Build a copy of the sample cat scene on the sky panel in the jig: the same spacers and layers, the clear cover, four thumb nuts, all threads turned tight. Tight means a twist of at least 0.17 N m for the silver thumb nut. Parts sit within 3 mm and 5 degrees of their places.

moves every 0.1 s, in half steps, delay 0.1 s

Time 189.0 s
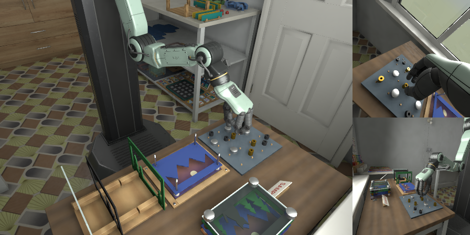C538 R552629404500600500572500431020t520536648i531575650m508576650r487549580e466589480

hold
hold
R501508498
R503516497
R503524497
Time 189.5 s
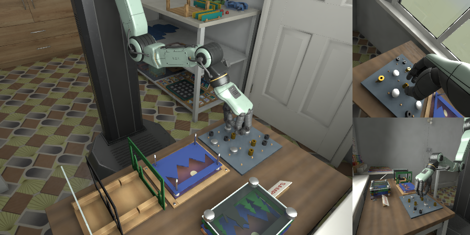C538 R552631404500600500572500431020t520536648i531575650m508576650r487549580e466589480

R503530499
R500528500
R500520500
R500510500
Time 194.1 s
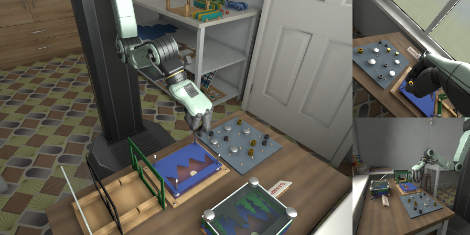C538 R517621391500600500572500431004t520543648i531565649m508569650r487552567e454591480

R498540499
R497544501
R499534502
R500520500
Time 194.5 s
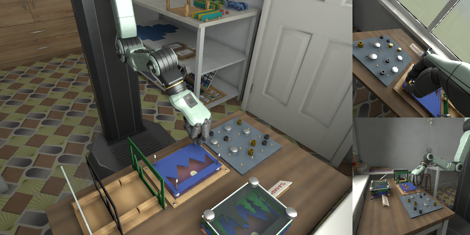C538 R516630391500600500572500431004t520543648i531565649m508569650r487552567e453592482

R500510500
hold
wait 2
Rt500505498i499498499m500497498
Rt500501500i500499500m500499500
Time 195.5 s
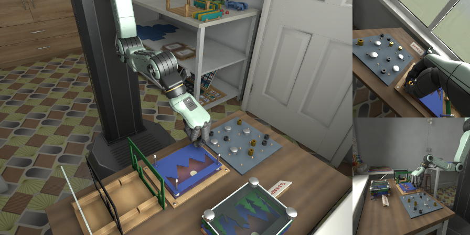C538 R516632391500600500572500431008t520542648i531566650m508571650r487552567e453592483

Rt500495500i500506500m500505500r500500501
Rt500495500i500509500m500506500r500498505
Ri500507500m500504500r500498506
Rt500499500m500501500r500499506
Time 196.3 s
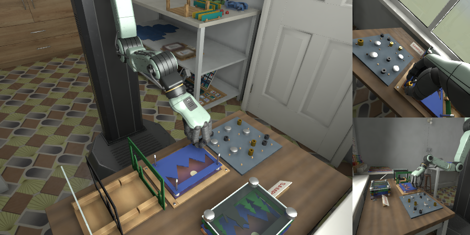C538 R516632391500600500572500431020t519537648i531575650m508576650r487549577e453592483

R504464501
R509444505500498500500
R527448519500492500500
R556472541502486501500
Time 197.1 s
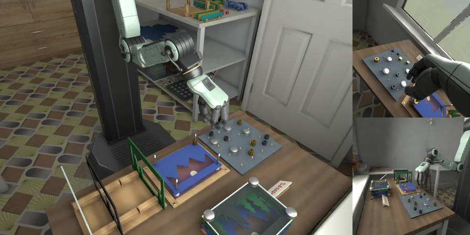C538 R532621402500600500580500440020t519537649i531575650m508576650r487548580e458591482

R576516557501484498500
R576518557501484498500
R573520553501486498500
R566522549501486498500
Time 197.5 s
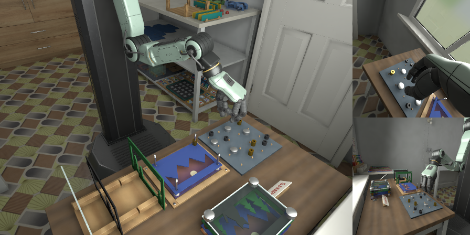C538 R549624415499600500587500451020t519537649i531575650m508576650r487548580e462591484

R550520540501488498500
R532516525501490498500
R517510512
hold
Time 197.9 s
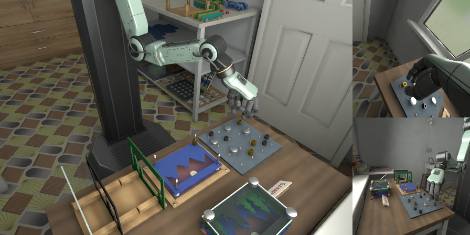C538 R561629423500600500591500459020t519537649i531575650m508576650r487548580e466590484

hold
hold
hold
hold
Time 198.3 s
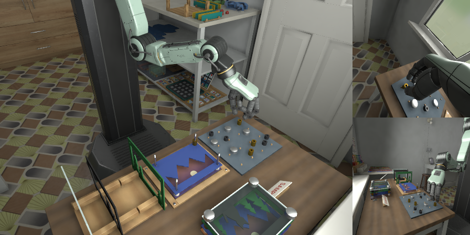C538 R562629424500600500591500459020t519537649i531575650m508576650r487548580e466590484

R501508498
R501516498
R501526498
R501530498
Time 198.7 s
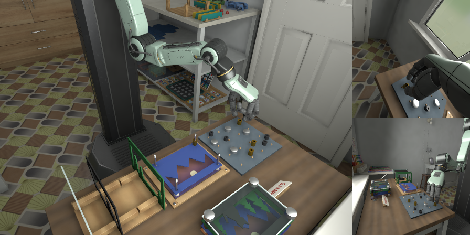C538 R562632424500600500591500459020t519537649i531575650m508576650r487548580e466590484

R501528498
R500520500
hold
R500502500
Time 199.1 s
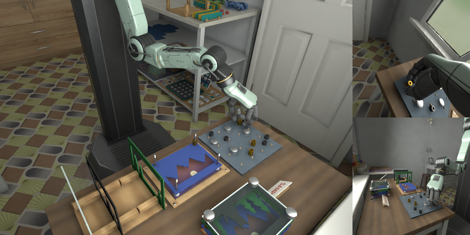C538 R562637423500600500591500459020t519537649i531575650m508576650r487548580e466590485

Rt500501500m500498500
Rt500504500i500496500m500495500
Rt500504500m500495500
Rt500504500i500496500m500495500
Rt500504500i500496500m500495500
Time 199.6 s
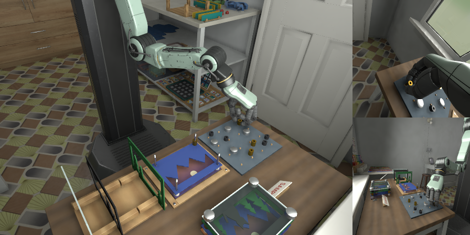C538 R562637423500600500591500459012t520540649i531572650m508571650r487548580e466590485

Rt500504500i500496500m500495500
Rt500499500i500496500m500500499
Rt500502499i499500500m500498499
Rt500508498i499498499m500496498r500501498
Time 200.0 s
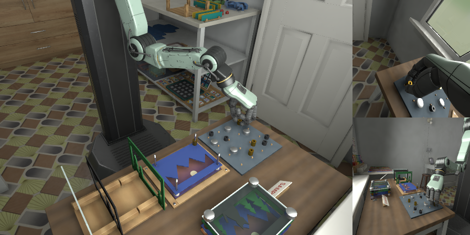C538 R562637423500600500591500459009t520541649i531568650m508569650r487548580e466590485

Rt501511497m500495498r500500496
Ri499497499
Ri499496499m500495498r500500496
Rt500508498r500500497
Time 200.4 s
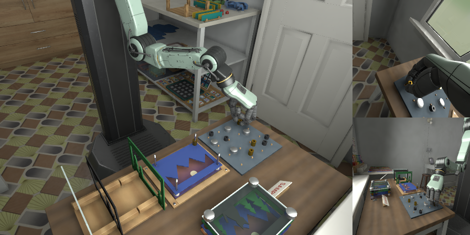C538 R562637423500600500591500459006t520543648i530569650m508568650r487548576e466590485

Rr500500497
Rr500501497
hold
R500498500r500501497
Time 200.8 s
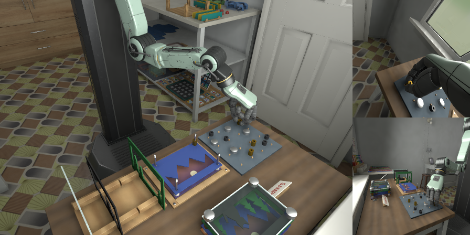C538 R562637423500600500591500459006t520543649i530569650m508568650r487549572e466590485

R500488500
R497476495r500501497
R485466474
R473462449
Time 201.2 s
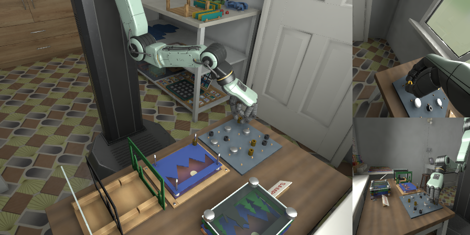C538 R561634422500600500591500459006t520543649i530569650m508568650r487550569e466590485

R464464431r500502499
R459468421
R456468416t500509497i499495498
R454470415t500511497m500494498
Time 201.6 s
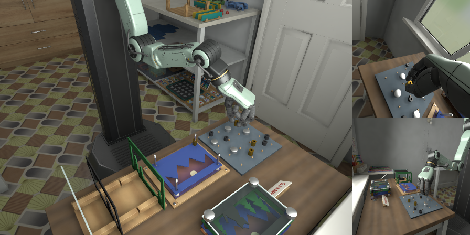C538 R553626406501600500591499459006t520543649i530569650m508568650r487552567e467588478

R454472415499500502500t500512496i499494498
R454474415
R455476414
R454480415m499493497
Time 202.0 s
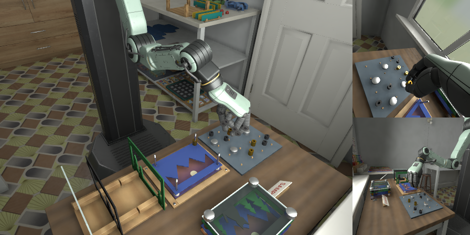C538 R543620387500600500591500460006t520543648i531569650m509568650r487552567e467584467

R459484421
R464488431
R472492451
R483496469
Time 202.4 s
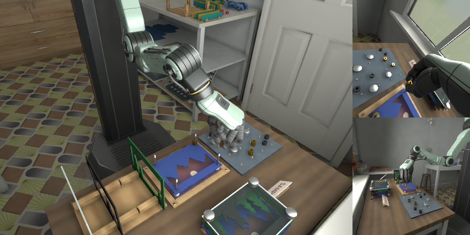C538 R534617371500600500591500460005t520544648i531569650m508568650r487552567e467579455

R494498487
Rt499507498i499496499m500496498
hold
R500500500
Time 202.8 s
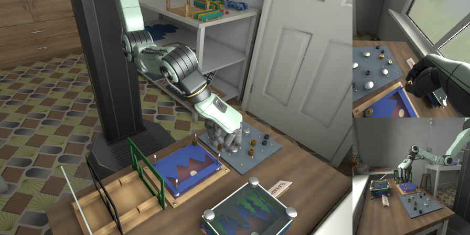C538 R532616368500600500591500459006t520543648i531569650m508568650r487552567e467577452

hold
hold
hold
R500508500
R500518500
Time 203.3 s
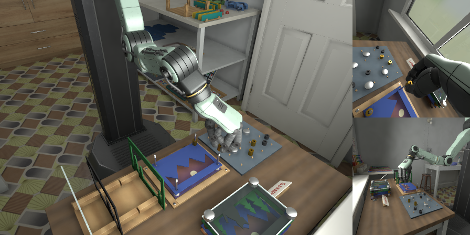C538 R532616368500600500591500459006t519543649i531569650m508568650r487552567e467577452

R500522500
R500520500
R500524500
R500530500
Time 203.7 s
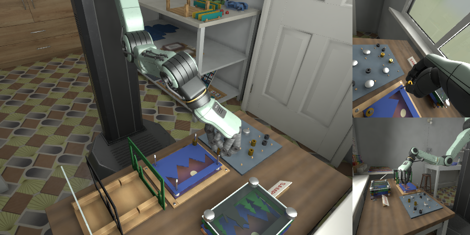C538 R532621368500600500591500460006t519543649i531569650m508568650r487552567e467578452

R500540500
R500544500
R500534500
R500522500
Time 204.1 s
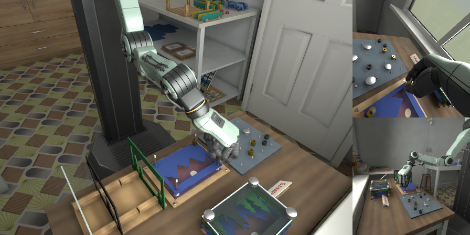C538 R532629368500600500591500460006t519543649i530569650m508568650r487552567e466578453

hold
R500502500
hold
hold
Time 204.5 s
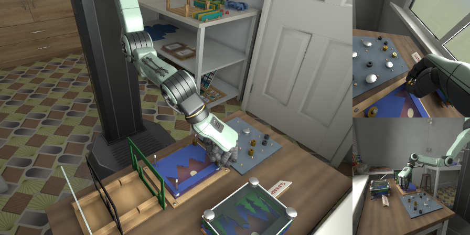C538 R532632368500600500591500459006t519543649i530569650m508568650r487552567e466578454

Rt500506499i500497499m500497499
Rt500502500i500499500m500499500
Rt500500499i500501500m500501500
Rt500500499
Rt500499500i500501500m500501500
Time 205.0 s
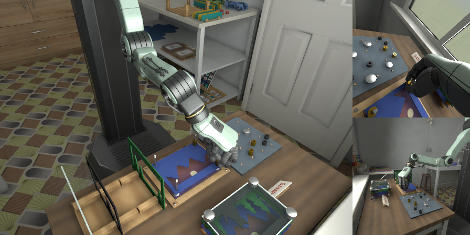C538 R532632368500600500591500459008t519542649i531569650m508569651r487552567e466578454

Rt500499500i500501500m500501500
Rt500497500i500503500m500503500
Rt500495500i500506500m500507500r500498503
Ri500505500m500506499r500497507
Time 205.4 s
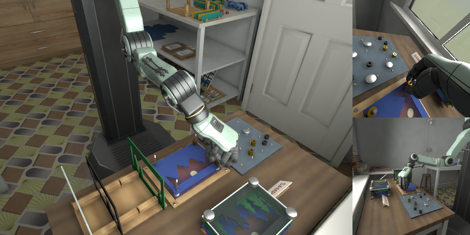C538 R532632368500600500591500459012t519540649i531571650m508571651r487552567e466578454

Rt500498500m500503499r500497508
Rr500498508
hold
R500498500r500500503
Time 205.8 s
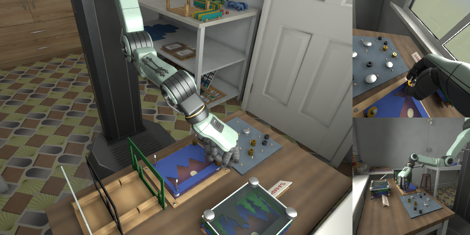C538 R532632368500600500591500459020t519536649i531576650m508576650r487548576e466578454

R500488500r500500502
R500474500
R507452504500496500500r500500501
R518440510500492500500
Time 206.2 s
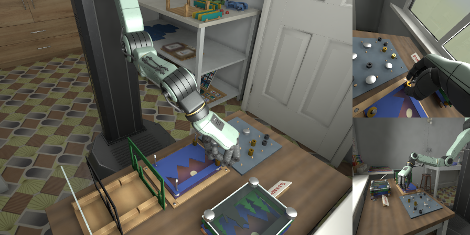C538 R532629368500600500591500459021t519536649i531576650m508576650r487548579e466578453

R547454524500484500500
R576480538502476501500
R591502544502472501500
R589516544500472500500
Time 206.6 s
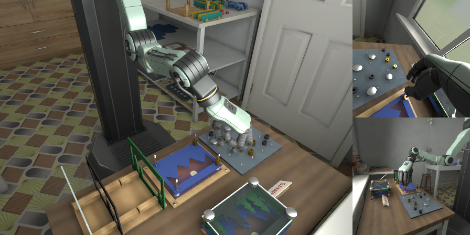C538 R542620373500600500596500471021t519536649i531576650m508576650r487548580e471576452

R575530539500476500500
R561536531501480498500
R539532521501486498500
R520524511499492497500
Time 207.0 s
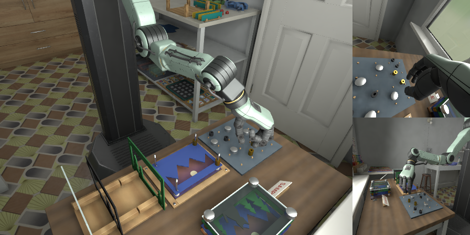C538 R559626382499600500599501489021t519536649i531576650m508576650r487548580e480571450

R507514504499496497500
hold
hold
hold
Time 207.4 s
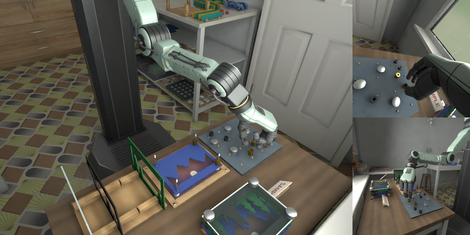C538 R562629383500600500600500493021t519536649i531576650m508576650r487548580e481570450

hold
R503508499
R503516499
R502526501
R503530499
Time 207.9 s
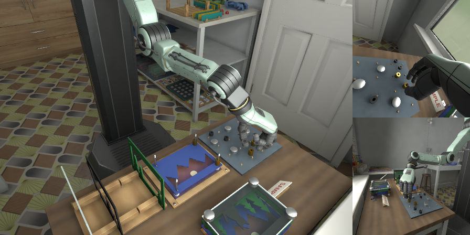C538 R562631383500600500600500493021t519536649i531576650m508576650r487548580e481570450

R502526501
R500520500
hold
R500502500
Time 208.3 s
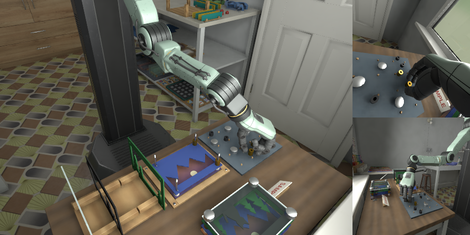C538 R563637383500600500600500493021t519536649i531576650m508576650r487548580e482570449

hold
Rt500502500i500497500m500499500
Rt500505500i500494500m500496500
Ri500494500m500496500
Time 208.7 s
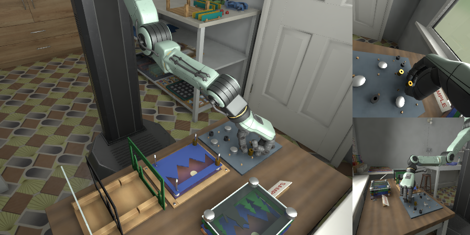C538 R563637383500600500600500493019t519537649i531574650m508575650r487548580e482570449

Rt500505500i500494500m500495500
Rt500504500i500494500m500495500
Rt500502500i500494499m500495500
Ri500498499m500500499
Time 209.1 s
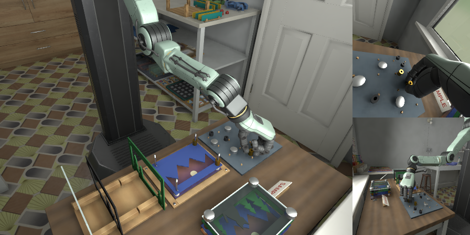C538 R563637383500600500600500493008t519542649i531567651m508570650r487548580e482570449

Rt501506498i499498499m500499499r500500499
Rt501512496i499496498m500497498r500500496
Rt501513496i498494498m500495498
Rm499494498r500500496
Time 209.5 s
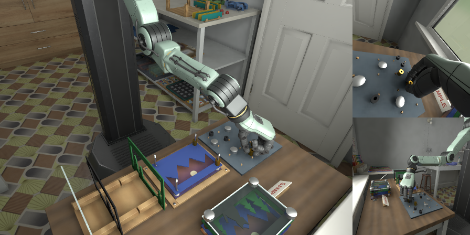C538 R563637383500600500600500493005t520544648i531567650m508570649r487548577e482570449

Ri498493498r500500497
Rr500500497
Rr500501497
Rr500501497
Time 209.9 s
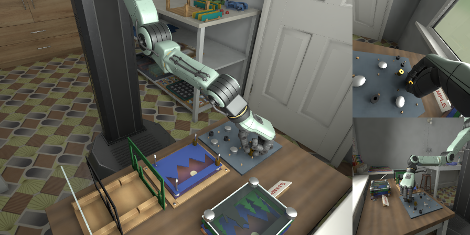C538 R563637383500600500600500493004t519544648i531566650m507569649r487548573e482570449

hold
R500498500r500501497
R500488500
R496476494
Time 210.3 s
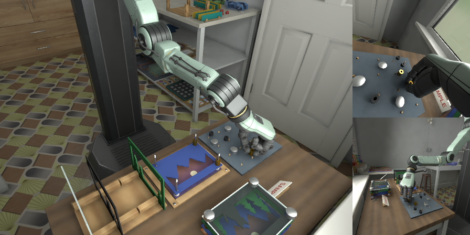C538 R563637383500600500600500493004t519544648i531566650m507569649r487550570e482570449

R482462477500502500500r500501498
R465452459500506500500
R448452447502506501500
R433458442502506501500
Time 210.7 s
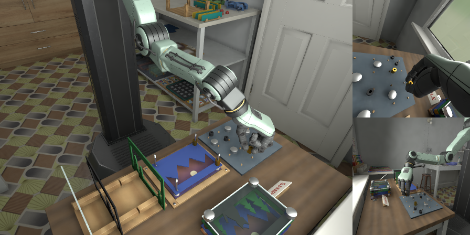C538 R557628377500600499600500490004t519544648i531566650m507569649r487551567e480569448

R424464442500508500500
R422470443500508500500
R419472444499506502500
R419476446499506502500
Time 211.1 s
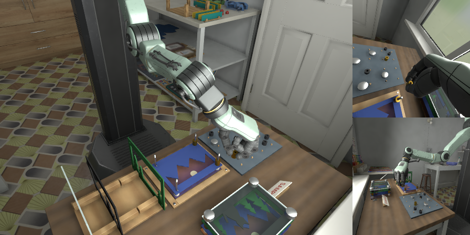C538 R540620364501600500599499485004t519544648i531566650m507569649r487551567e473568442

R416480449502506501500
R413484452502506501500
R410488454499506502500
R411492456499506502500
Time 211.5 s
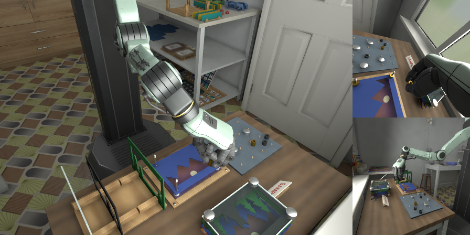C538 R521616353500600500598500481004t519544648i531566650m507569649r487551567e465566436

R417498464500506500500t499511497r500501500
R425504473
R444506484499502502500
R465502491499502502500
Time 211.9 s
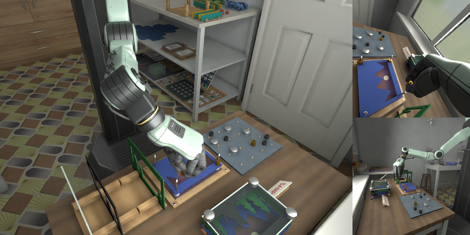C538 R504616346501600500597499477004t518544648i530566650m507569650r487552567e457564432

R484502497
hold
hold
hold
hold
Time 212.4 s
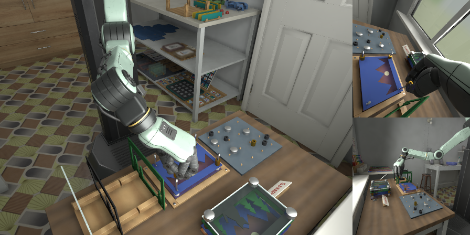C538 R500617345500600500597500476004t518544648i530566650m507569650r487552567e455564432

R499506502
R499514504
R499520502
R500520500
R500526500
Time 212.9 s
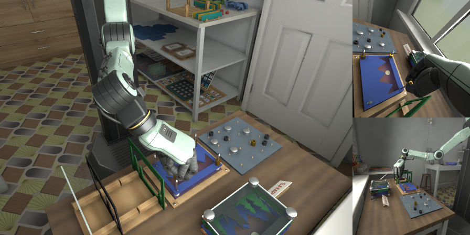C538 R500619345500600500597500476004t518544648i530566650m507569650r487552567e455565432

R499532502
R499540502
R500544500
R500534500
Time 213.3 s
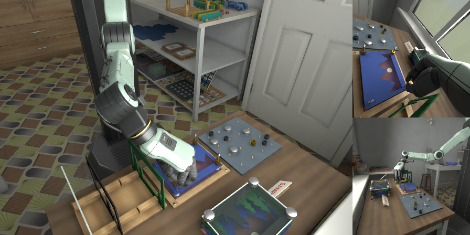C538 R500627345500600500597500477004t518544648i530566650m507569650r487552567e455564432

R500520500
R500508500
hold
hold
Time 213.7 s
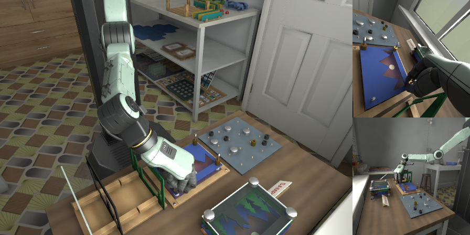C538 R500632345500600500597500476004t518544648i530566650m507569650r487552567e455564432

hold
Rt501508498i499496499m500496498
Rt500503499i500499499m500498499
Rt500499500i500501500m500501500
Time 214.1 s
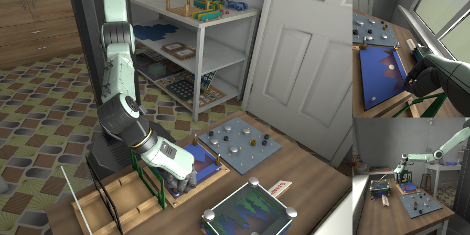C538 R500632345500600500597500476005t519544649i531566650m507569650r487552567e455564432

hold
Rt500499500i500501500m500501500
Rm500501500
Rt500497500i500503500m500503500
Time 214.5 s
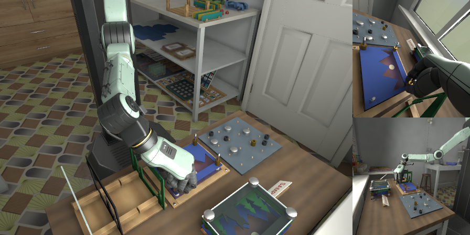C538 R500632345500600500597500476008t518542649i531568650m507571650r487552567e455564432

Rt500494500i500509500m500507500r500498503
Rt501495500i500508500m500506500r500497507
Ri500505500m501502500r500497508
Rr500499507
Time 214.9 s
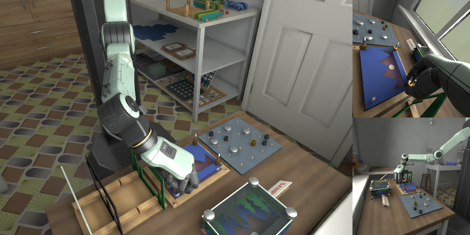C538 R500632345500600500597500476020t519537649i531576650m507577650r487549572e455564432

Rr500500505
Rr500500504
hold
R500498500
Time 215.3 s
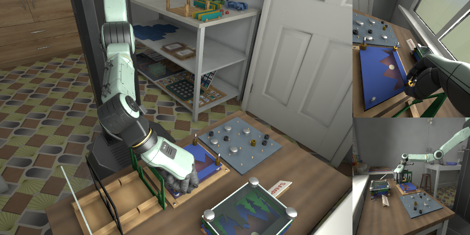C538 R500632345500600500597500476020t519536649i531576650m508576650r487549579e455564432

R500488500
R501474503500502500500
R506454506500506500500
R513442511500510500500
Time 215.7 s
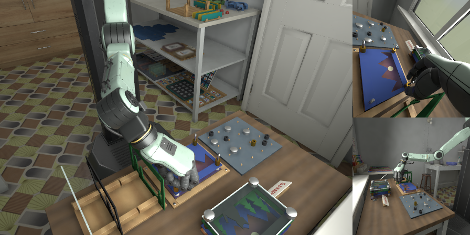C538 R500628346500600500597500475020t519536649i531576650m508576650r487548580e455565432

R532452523502522501500
R551470538502534501500
R565484546500540500500
R575490554500544500500
